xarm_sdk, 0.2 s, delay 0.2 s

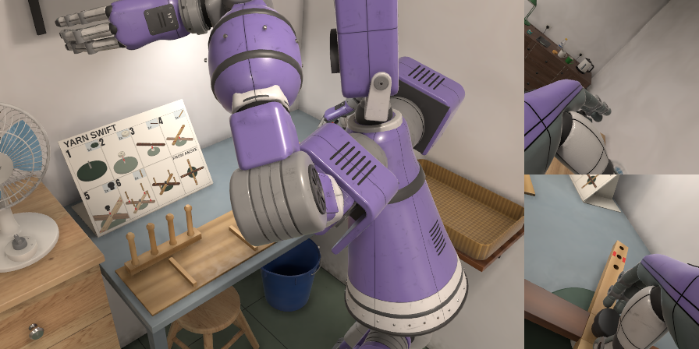R 396 -577 100, 0 0 -100, 88 47 0, 37, tips 15 20 125, 24 73 125, 6 73 125, -10 40 66. L 334 359 785, 98 -7 -20, -6 -100 6, 96, tips 15 12 123, 21 -106 124, 4 -106 125, -13 -107 122. Base. Camera -284 824 1014, 47 -67 -57, -82 -58 0
right.set_servo_cartesian([396.3, -576.8, 99.6, -179.9, 0.0, 118.0])
right.set_gripper_position(332)
right.move_thumb(14.9, 20.5, 124.7)
right.move_index(23.8, 72.7, 125.5)
right.move_middle(6.4, 73.1, 125.3)
right.move_ring(-9.9, 40.2, 66.1)
left.set_servo_cartesian([334.0, 358.6, 784.7, 162.4, -77.8, 14.0])
left.set_gripper_position(850)
left.move_thumb(15.0, 12.0, 123.1)
left.move_index(21.1, -105.6, 124.2)
left.move_middle(4.0, -106.2, 125.3)
left.move_ring(-12.6, -106.9, 121.5)
base.move(0.0, 0.0, 0.0)

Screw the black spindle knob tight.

right.set_servo_cartesian([395.8, -577.0, 100.9, -179.9, 0.1, 113.9])
right.set_gripper_position(229)
right.move_thumb(14.9, 23.4, 123.7)
right.move_index(23.8, 64.4, 125.5)
right.move_middle(6.4, 64.7, 125.3)
right.move_ring(-9.9, 40.0, 65.7)
left.set_servo_cartesian([333.3, 359.0, 785.0, 162.3, -77.8, 14.1])
